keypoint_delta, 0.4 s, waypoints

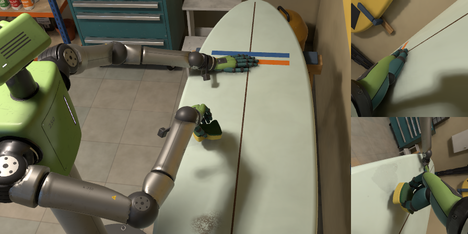R -18 1117 963, 39 92 8, -19 0 98, 34, tips 16 16 126, 21 66 126, 4 65 126, -13 64 122, -28 58 109. L 148 1243 1353, 45 89 7, -88 45 -13, 28, tips 49 -106 74, 27 -144 96, 4 -154 101, -18 -145 97, -39 -123 85. Camera 2075, -8 73 67, 99 10 0

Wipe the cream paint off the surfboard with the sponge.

R568500428493501502508501474t500511499i500494499m500496498r500497499 L501510499496500500489507499t501501501i500502502m500506507r501504504l500500500
